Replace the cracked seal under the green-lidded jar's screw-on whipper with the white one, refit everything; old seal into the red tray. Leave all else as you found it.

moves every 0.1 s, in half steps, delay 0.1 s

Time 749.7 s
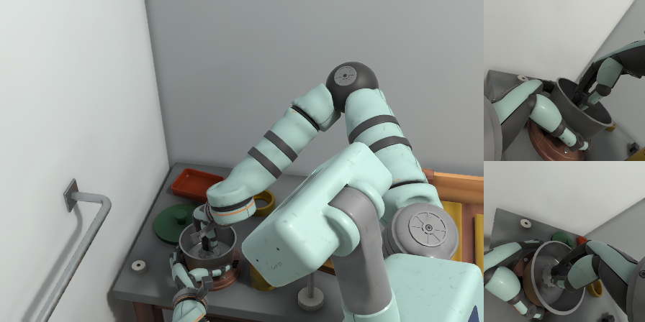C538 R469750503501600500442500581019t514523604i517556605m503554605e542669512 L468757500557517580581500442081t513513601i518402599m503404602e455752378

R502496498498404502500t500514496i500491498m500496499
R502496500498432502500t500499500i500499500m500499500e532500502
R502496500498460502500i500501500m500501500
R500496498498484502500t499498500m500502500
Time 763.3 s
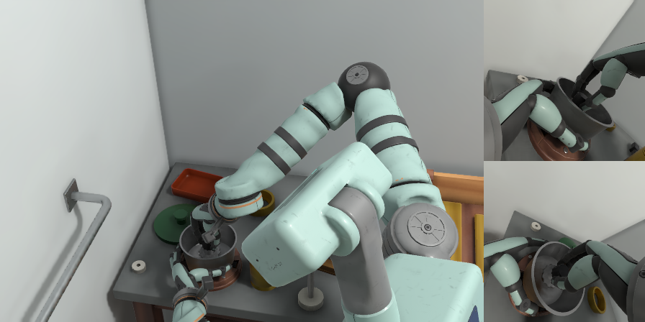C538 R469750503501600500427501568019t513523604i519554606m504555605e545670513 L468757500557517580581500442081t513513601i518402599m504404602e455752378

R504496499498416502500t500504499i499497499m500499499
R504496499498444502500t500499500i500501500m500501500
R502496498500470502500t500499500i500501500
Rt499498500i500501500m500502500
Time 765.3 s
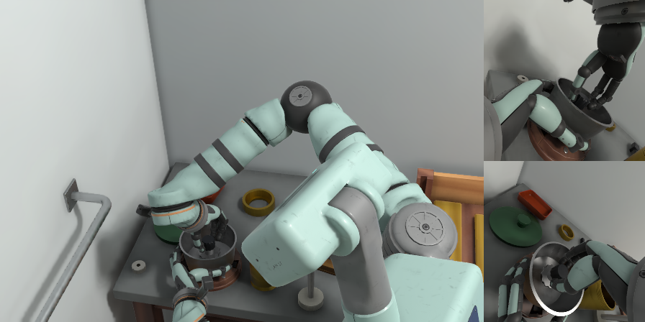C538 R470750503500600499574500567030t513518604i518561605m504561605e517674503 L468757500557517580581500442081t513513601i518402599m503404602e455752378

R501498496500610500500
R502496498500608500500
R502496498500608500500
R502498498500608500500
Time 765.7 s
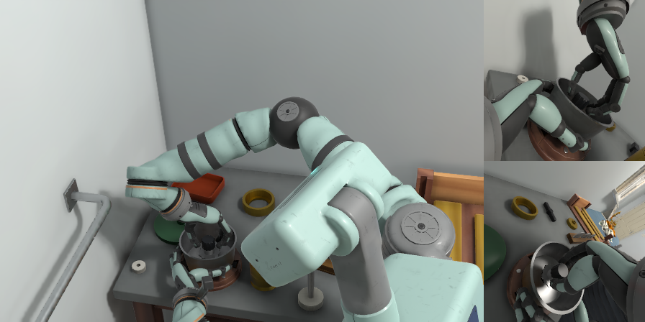C538 R469750503500600499599500489030t513518604i518561605m504561605e514682504 L468757500557517580581500442081t513513601i518402599m503404602e455752378

R502498498500608500500
R502498498500608500500
R502498498500610500500
R502496498500610500500
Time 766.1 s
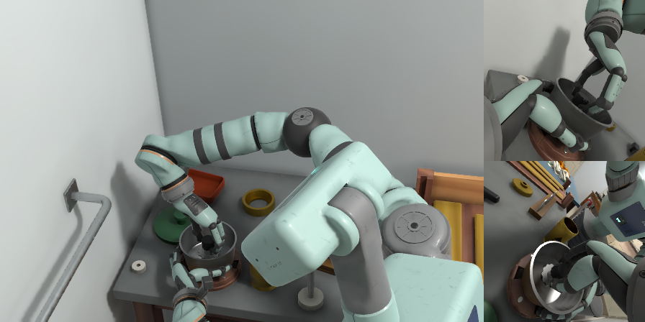C538 R469750503500600500567500426030t513518604i518561605m504561605e520690509 L468757500557517580581500442081t513513601i518402599m503404602e455752378

R502496498500610500500
R503498496502610500500
R503496496502610502500
R503496496500610502500
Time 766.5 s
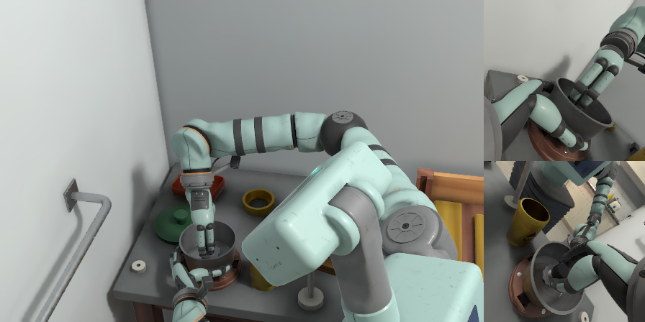C538 R469750503501600501479501402030t513518604i518561605m504561605e543699518 L468757500557517580581500442081t513513601i518402599m503404602e455752378

R501496496500610502500
R501496496502606502500t500502500i499498500m500498500 Lm501502501
R501494494499582504500t500504500i499496500m500496500
R499494494499554504500i500496500m500496500
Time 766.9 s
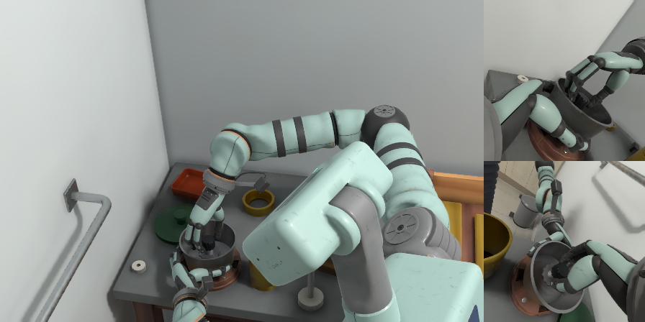C538 R470750503501600500421501438028t513519604i518560605m504560605e557698519 L468757500557517580581500442081t513513601i518402599m503404602e455752378

R499496496500528502500t500504500i500496500m500496500
R501498496t500499500i500495500m500495500
Ri500499500
Rt500501500m500501500
R503496496502492500500t501509498i500496498m500499499 Lm500502500
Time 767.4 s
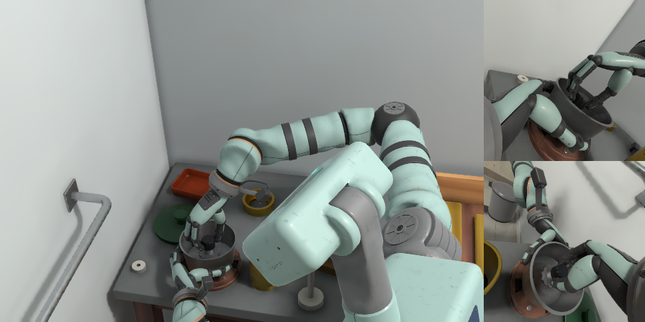C538 R469750503500600500412500453023t512520604i518556605m504554605e561696519 L468757500557517580581500442081t513513601i518402599m504404602e455752378

R502498498502454500500t502515496i500491497m500497498
R502498498500412500500t501513497i500492498
R501496496500392500500i499491498m500496499
R501496496500388500500t500513497i499489498m500495499
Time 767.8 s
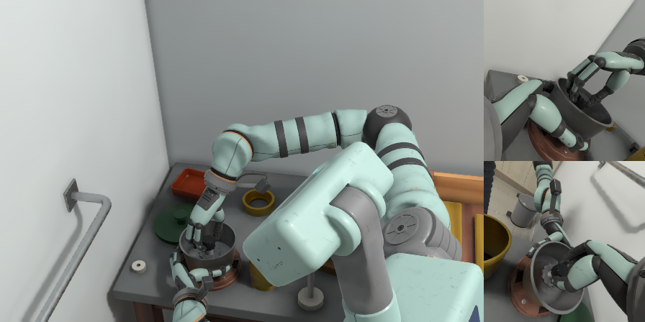C538 R470750503500600500440500420020t513523604i518557605m503555605e551699519 L468757500557517580581500442081t513513601i518402599m504404602e455752378

R501496496502388500500t500515496i499488497
R501496496502390500500t500516495m500495498
R501498496502388500500
R501498496502388500500
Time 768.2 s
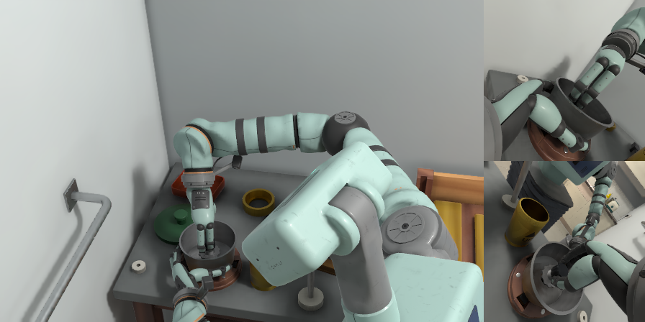C538 R469750503499600499519499402020t513523604i517556605m503554605e531697515 L468757500557517580582500442081t513513601i518402599m504404602e455752378

R503496496502388500500
R502496498504388501500
R500496498504390501500
R502496498504388501500
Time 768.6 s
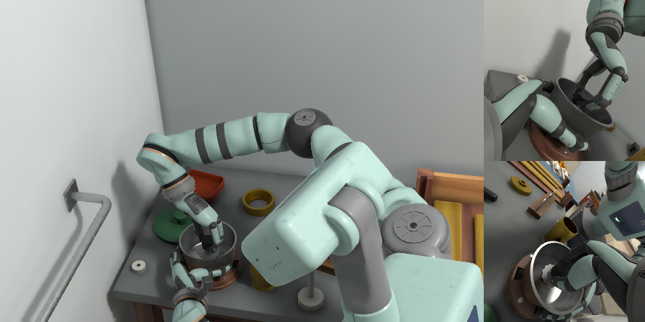C538 R469750503499600499586500449020t514523604i517556605m503554605e517687507 L468757500557517580581500442081t513513601i518402599m504404602e455752378

R502496498504388501500
R502496498502388498500t498516495
R502496498502386500500
R500496498502386500500
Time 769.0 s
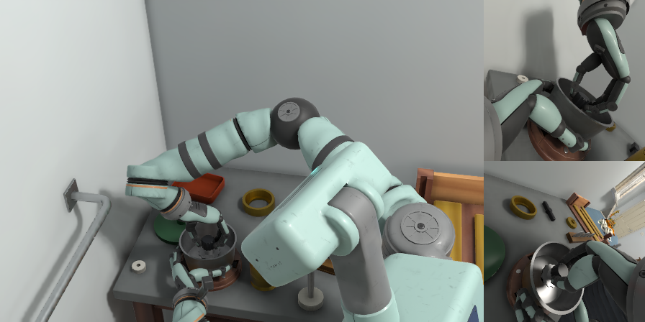C538 R469750503500600499598500519020t514523604i517556605m503554605e514680503 L468757500557517580581500442081t513513601i518402599m504404601e455752378

R500496498502388500500
R502496498500390500500 Lt501498501
R502496498500390502500
R502496498500390502500 Lm499502501
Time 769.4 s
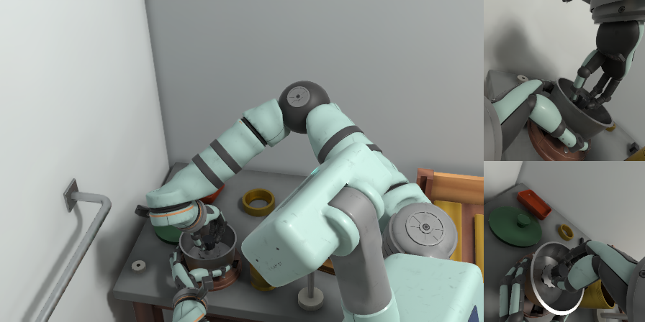C538 R469750503501600500541500591020t512523604i517556605m503554605e523670505 L468757500557517580581500442081t513513601i518402599m504404601e455752378

R502496498500390500500
R500496498500390500500 Lm500502501
R500496498500390500500 Lt500498501
R502496498498392502500
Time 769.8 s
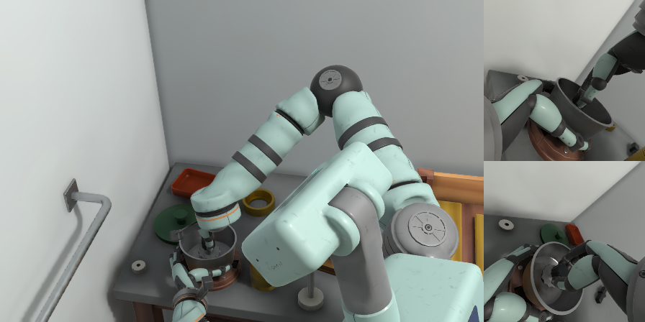C538 R469750503501600500460500592020t512523604i517556605m503554605e540669512 L468757500557517580581500442081t513513601i518402599m503404602e455752378

R502494498498390502500
R502494498500394502500
R500492498500418502500
R500492498498446502500
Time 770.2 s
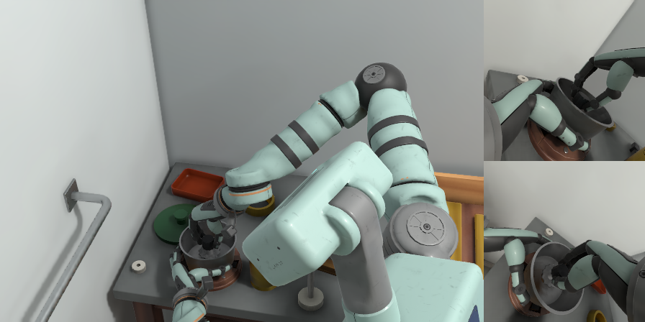C538 R470750503500600501406500535020t512523604i517556605m503555605e556672515 L468757500557517580581500442081t513514601i518402599m503404602e455752378

R500494498498472500500
hold
hold
hold
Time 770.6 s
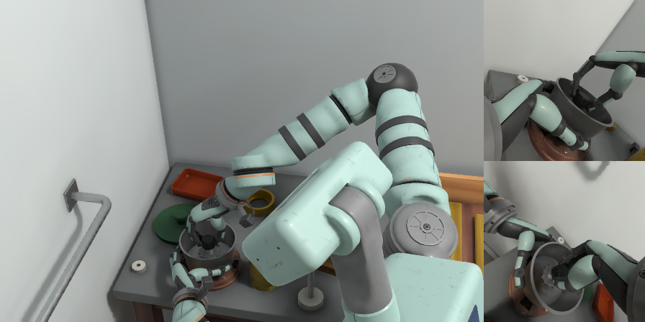C538 R469750503500600500402500518020t512523604i517556605m503555605e557672515 L468757500557517580581500442081t513513601i518402599m503404602e455752378

Rt500508498i500494498m501497499
Rt500501500i500499500m500499500
R500496498t500499500i500501500m500501500
R502498498500502500500t500499500i500502500m500502500
R503498496500522500500t500499500i500502500m500503500
R503498496500548500500t500498500i500503500m500503500
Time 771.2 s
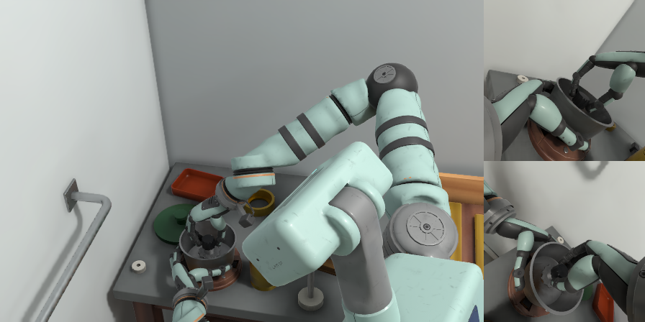C538 R469750503500600500403500525025t512520604i517558606m503557605e557673515 L468757500557517580581500442081t513513601i518402599m503404602e455752378

R500498498500576500500m500503500e454494496
R500496498502596500500i500502500
R501496496502604500500m500502500
R501496496502606500500
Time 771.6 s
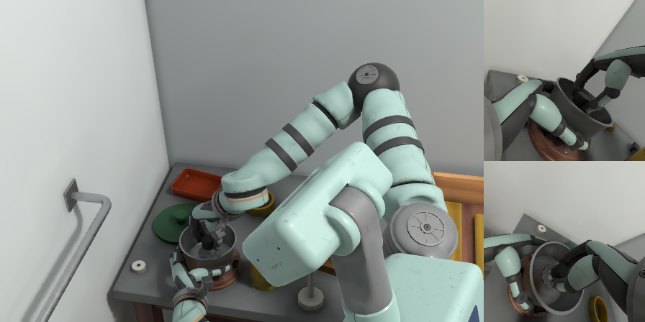C538 R469750503500600499439500579029t512519604i517561606m503560605e544671513 L468757500557517580581500442081t513513601i518402599m503404602e455752378

R500496498502606498500
R502496498500608498500
R503496496500608498500m501500500
R503498496500606498500t501499500
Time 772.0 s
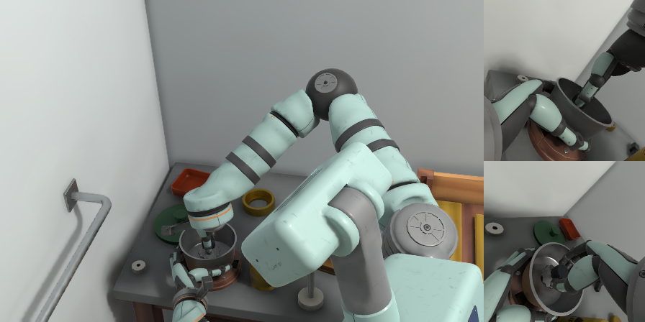C538 R469750503500600499505501600029t512519604i517561606m503560605e530670509 L468757500557517580581500442081t513513601i518402599m503404602e455752378

R501498496500606498500
R501496496500606498500
R503496496500606500500
R503496496500604500500
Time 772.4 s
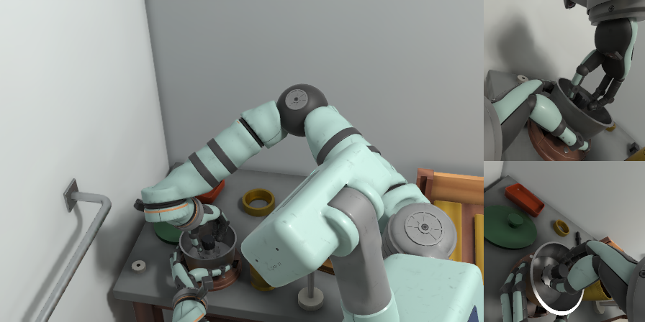C538 R469750503500600499576500565030t513518604i517561606m504560605e517674504 L468757500557517580581500442081t513513601i518402599m503404602e455752378

R502498498500604500500
R500498498500604500500
R502496498500604500500
R504496499500604500500
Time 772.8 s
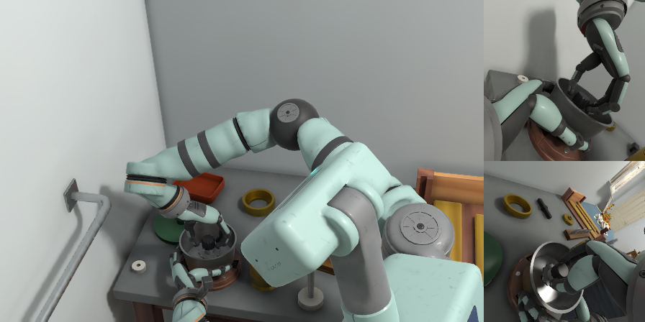C538 R469750503500600500598500480030t513518604i517561606m504560605e515684505 L468757500557517580581500442081t513513601i518402599m503404602e455752378

R502498498500604500500
R502498498500604500500
R502498498500606500500
R504496497500606500500
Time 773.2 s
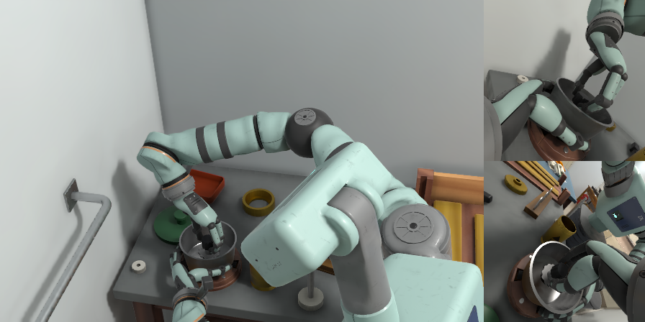C538 R469750503500600500554500416030t513518604i517561606m504560605e525693512 L468757500557517580581500442081t513513601i518402599m503404602e455752378

R504496497500606500500
R503498496500606502500
R500498498500606502500
R500496498500606502500
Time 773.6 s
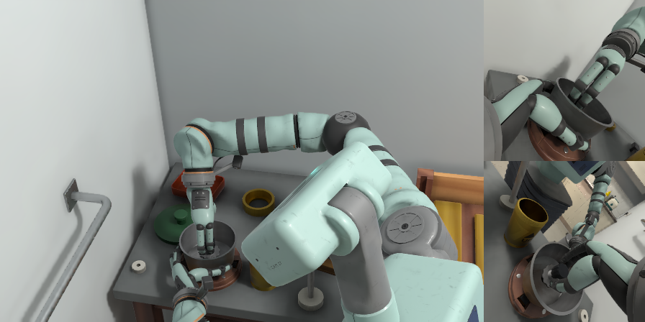C538 R469750503501600500477500403030t513518604i517561606m504560605e544700518 L468757500557517580581500442081t513513601i518402599m503404602e455752378

R501496496502606502500
R501496494502600502500t500503500i500496500m500498500
R501494494500580502500t500505500i500494500m500495500
R501496494500554502500i500494500
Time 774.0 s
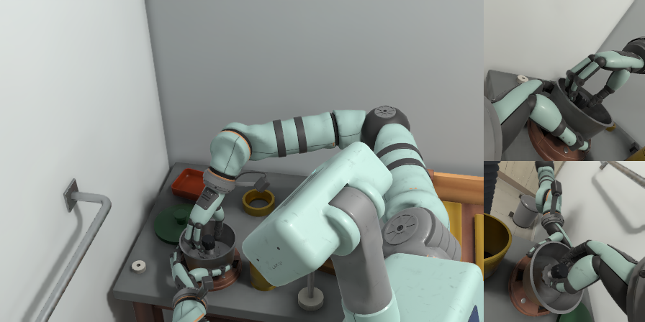C538 R469750503501600500418501443026t513520604i517558606m504558605e559697519 L468757500557517580581500442081t513513601i518402599m503404602e455752378

R501496496500528502500t500504500m500495500
Rt500499500i500499499m500495500
Rm500495500
Rt501505499i500495499m500499499
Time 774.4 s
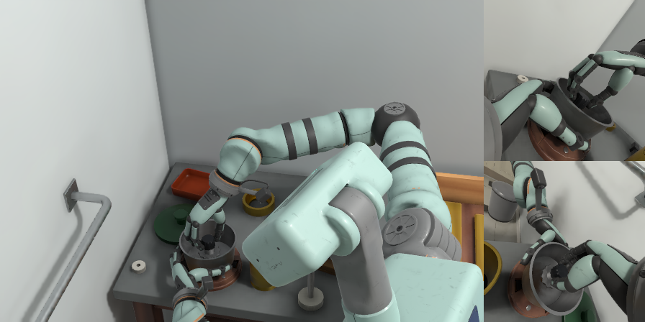C538 R469749503500600500411500454023t512520605i518557605m504555606e561696519 L468757500557517580581500442081t513513601i518402599m503404602e455752378

R503498496500492500500t501512497i500491498m500499498
R502498498500454500500t502515496i500490497m500498498
R502498498502412500500i499491498m500497499
R500496498500392500500t501513497i499489497m500496499
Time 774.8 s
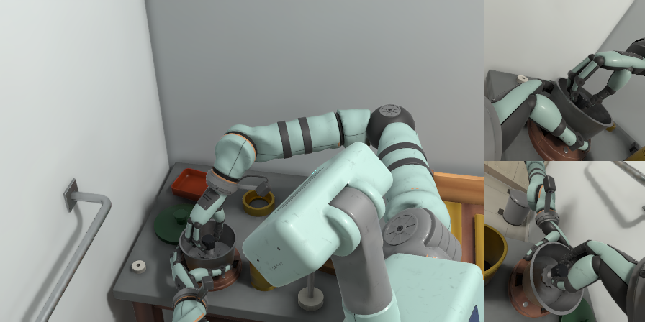C538 R469750503500600500432500427020t513523604i518556605m504555605e556699519 L468757500557517580581500442081t513513601i518402599m503404602e455752378

R501496496500388500500t500514497i499488497m500495499
R501496496502390500500t500516496i499486496m500495498
R503498496502390500500t500517495
R501498496502388500500
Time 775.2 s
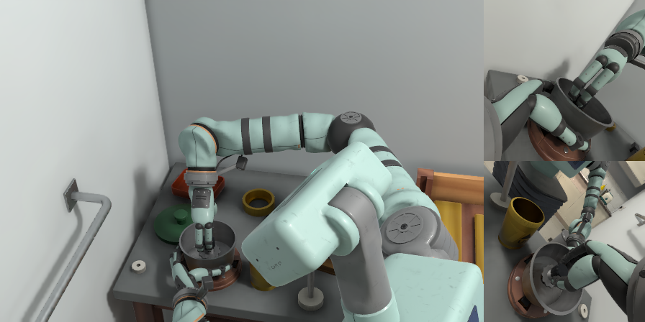C538 R470750503499600499509499400019t513522604i517555606m503554605e536699516 L468757500557517580581500442081t513513601i518402599m503404602e455752378

R501496496502388500500i500487496
R501496496502390500500
R501496496504388501500
R500496498504388501500
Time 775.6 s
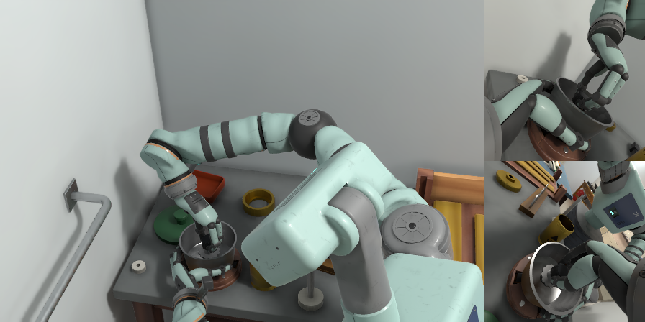C538 R469749503499600499573500432019t514522604i518555606m503554604e523692511 L468757500557517580581500442081t513513601i518402599m503404602e455752378

R500496498502388500500
R502496498502386500500
R502496498504386501500t498517495
R500496498504388501500
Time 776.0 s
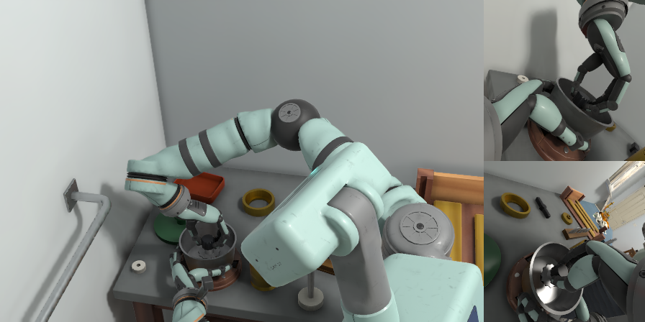C538 R469749503500600499598500519019t514523604i518555606m503554604e514680503 L468757500557517580581500442081t513513601i518402599m503404602e455752378

R500496498502388500500
R500496498502386500500
R502496498500386500500
R503496496500388500500
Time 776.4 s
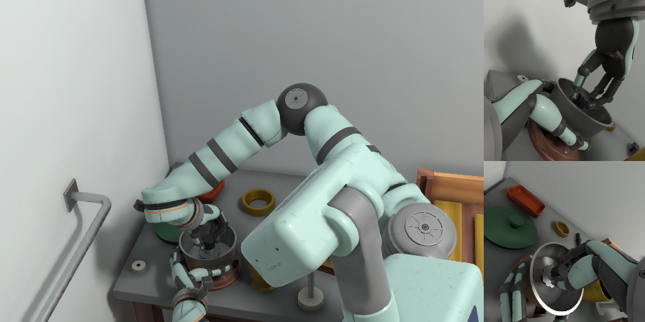C538 R469749503501600500560500580019t512523604i518555606m503554605e517673503 L468757500557517580581500442081t513513601i518402599m503404602e455752378

R501496496500390502500
R502496498500390502500
R502496498500390500500
R503496496500390500500
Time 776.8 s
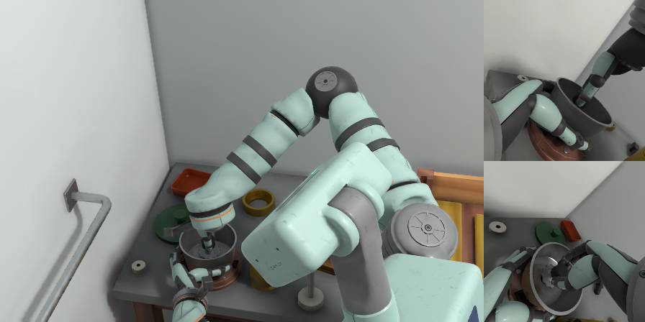C538 R469749503501600501470500596019t512523604i518555606m503554605e535669510 L468757500557517580581500442081t513513601i518402599m503404602e455752378

R503496496498388502500
R502494498498388502500
R502494498498394502500
R500494498500416502500
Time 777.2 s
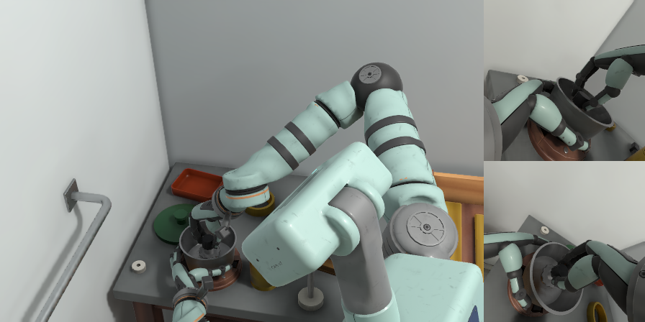C538 R469749503501600500414501551019t512523604i518555606m503554605e550671514 L468757500557517580581500442081t513513601i518402599m503404602e455752378

R500492498500444502500
R500492498498472502500
R500494498
hold
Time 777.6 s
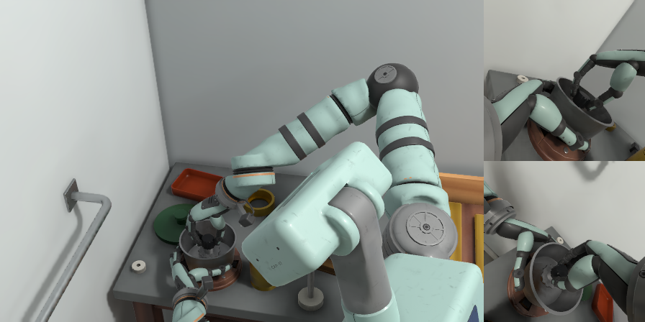C538 R469749503500600500402500518019t512523604i518555606m503554605e558673515 L468757500557517580581500442081t513513601i518402599m503404602e455752378

hold
Rt500509498i499493498m500498499
R501496496t500501500i500500501m500499500
Rt500499500i500501500m500501500
R503498496502502500500t500499500i500501500m500502500
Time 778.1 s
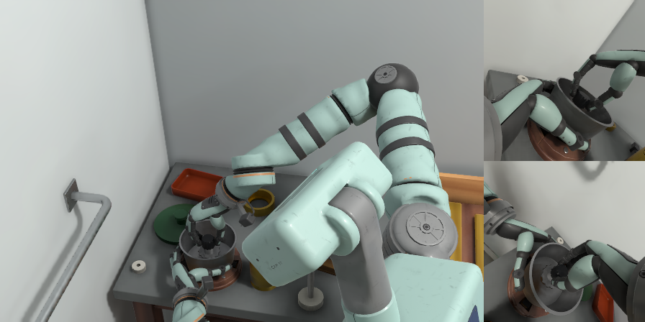C538 R469749503500600500402500518022t512521605i518556606m503555605e558673515 L468757500557517580581500442081t513513601i518402599m503404602e455752378

R503498496502522498500t500498500i500502500m500503500
R503498496500548498500t500498500i500503500m500503500
R500498498500576500500t500497500i500504499m500503500
R500496498500596500500e431488491
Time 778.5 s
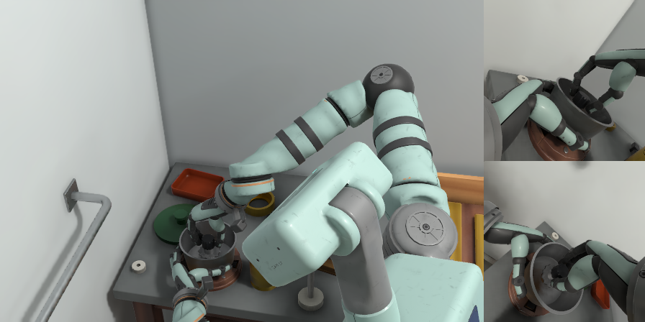C538 R470749503501600500413501550028t512519605i518559606m503558605e553673515 L468757500557517580581500442081t513513601i518402599m503404602e455752378

R500496498502604500500
R501496496502606500500t501500500m500501500
R501496496502606500500
R502496498502606498500i500499500m501501500
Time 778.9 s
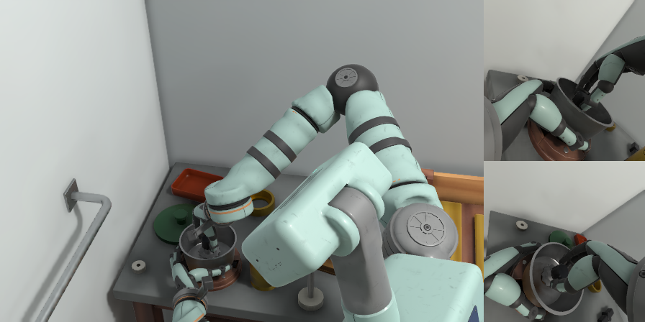C538 R469749503500600500475500597030t512518605i518561605m503560605e535670510 L468757500557517580581500442081t513513601i518402599m503404602e455752378

R502496498500606498500
R503496496500608498500
R501496496500608498500
R501496496500606500500
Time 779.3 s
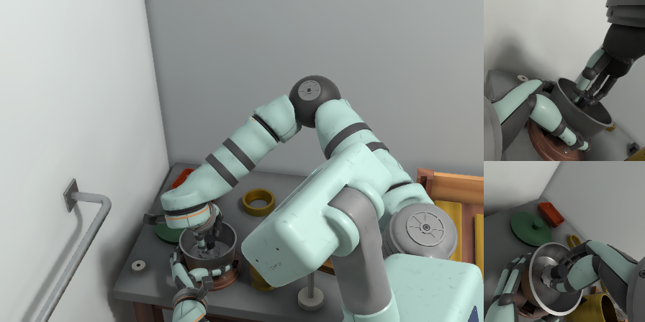C538 R469749503500600499553500585030t513518605i518560605m504561605e520672505 L468757500557517580581500442081t513513601i518402599m503404602e455752378

R503498496500604500500
R502498498500604500500
R502498498500604500500
R503496496500604500500
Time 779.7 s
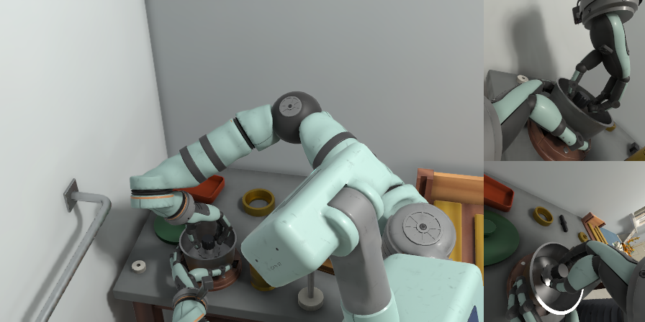C538 R469749503500600499598500520030t513518605i518560605m504561605e514679503 L468757500557517580581500442081t513513601i518402599m503404602e455752378

R502496498500604500500
R502498498500604500500
R502498498500604500500
R502496498500604500500
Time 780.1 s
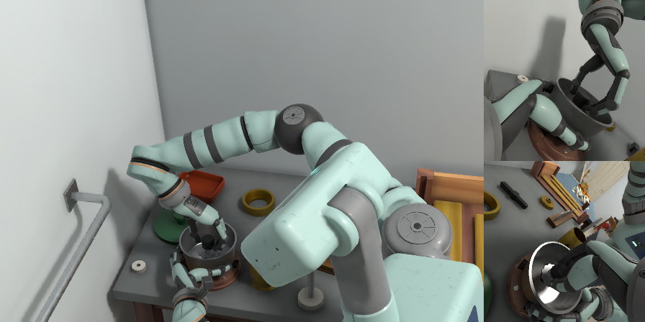C538 R469749503500600500583500444030t513518605i518560605m504561605e518688508 L468757500557517580581500442081t513513601i518402599m503404602e455752378

R502498498500606500500
R502498498500606500500
R504496499500604500500
R503496496500606502500
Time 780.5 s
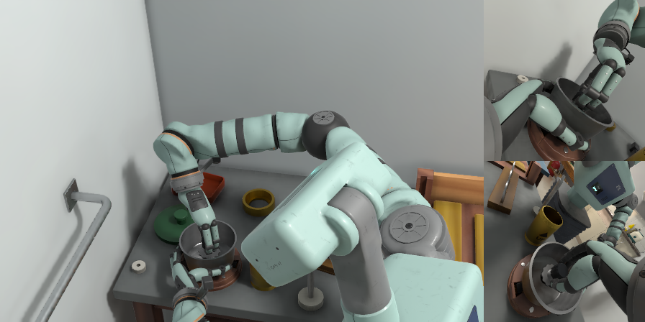C538 R469749503500600500527500404030t513518605i518560605m504561605e529695514 L468757500557517580581500442081t513513601i518402599m503404602e455752378

R501496496502606502500
R503496496500606502500
R503496496500606502500
R501496496500602502500t500504500i500498500m500498500
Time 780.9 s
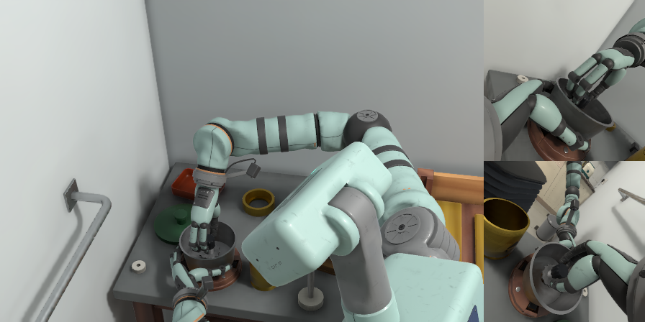C538 R470749503501600500449501414030t513518605i518560605m504561605e549700519 L468757500557517580581500442081t513513601i518402599m503404602e455752378

R499496494500580502500t500506500i500496500m500496500
R501496494502554502500t500506500i500496500m500496500
R501496496502528502500t500503500i500496500m500496500
Rt500500499i499500500m500496500
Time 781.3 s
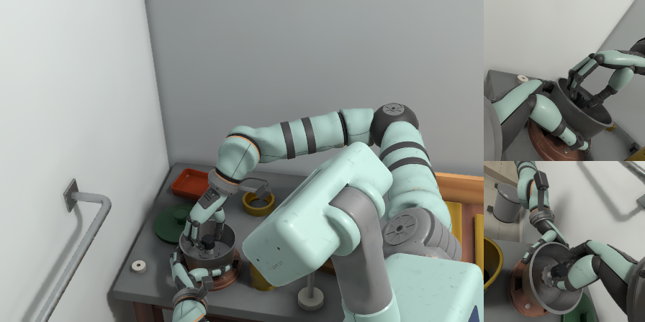C538 R469749503500600500412500453023t512522605i518557605m504557605e561697519 L468757500557517580581500442081t513513601i518402599m503404602e455752378

Ri500501500m500496500
Rt501505499i500498500m499500500
R501496496500492500500t502512498i500494499m500499499
R503498496500454500500
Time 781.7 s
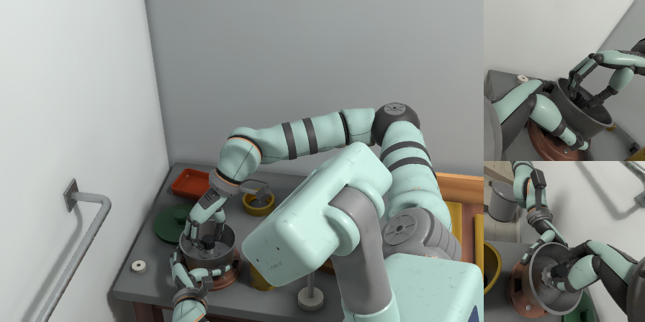C538 R469749503500600500412500453022t512521604i518557606m503555605e562697519 L468757500557517580581500442081t513513601i518402599m503404602e455752378

R502498498502412500500t501512497i500494498m500498499
R500498498500392500500t500512497i500492498m500496499 Lt500498500m501502500
R501496496500390500500t500513496i499490497
R501496494500388500500t500515496i499489497m500495498
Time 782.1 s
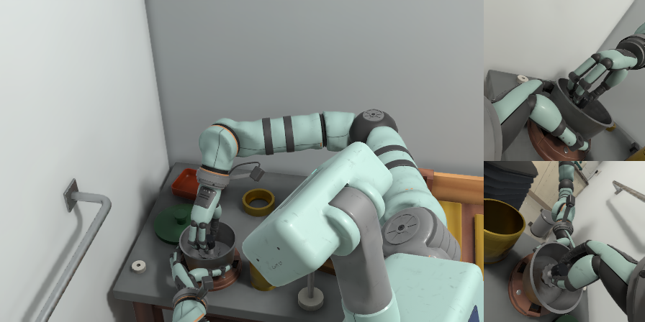C538 R469749503499600500468500405020t513524604i518557605m503555605e547700519 L468757500557517580581500442081t513513601i518402599m504404602e455752378

R501496494502388500500t500516495i499488497
R501496496502390498500t501517495m501495498
R501496496502390498500t500518494
R501496496502388500500i500488496
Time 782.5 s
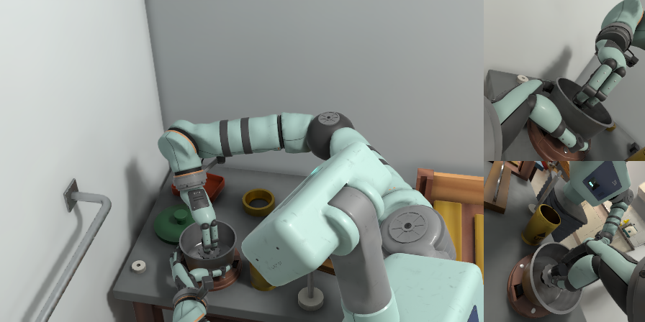C538 R469749503499600499539499408020t513523604i517556605m503555605e531697515 L468757500557517580582500442081t513513601i518402599m504404602e455752378

R503496496502388500500
R503496496504388499500
R503496496504388501500
R502496498502388500500
